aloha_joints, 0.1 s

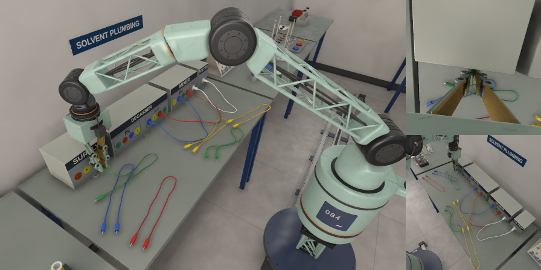R joints 59 55 62 0 63 31, 548 -855 889, 0 0 -100, -100 -1 0, 12. Torso joints 41. Camera 959 -192 1651, -67 -37 -65, -52 85 5
[1.026, 0.968, 1.074, -0.001, 1.102, 0.537, 0.07, 0.041]

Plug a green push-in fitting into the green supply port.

[1.030, 0.978, 1.050, 0.000, 1.114, 0.533, 0.00, 0.041]
